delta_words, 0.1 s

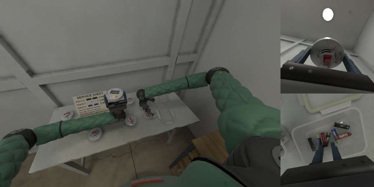R 57 722 559, 21 98 2, 12 0 -99, 26. L -148 380 399, 0 -100 0, 96 0 29, 99. Base. Head -17 42. Camera 758, 0 68 74, 100 0 0

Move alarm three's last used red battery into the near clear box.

R right 0 L right 0 close 10 B500500500 E501500
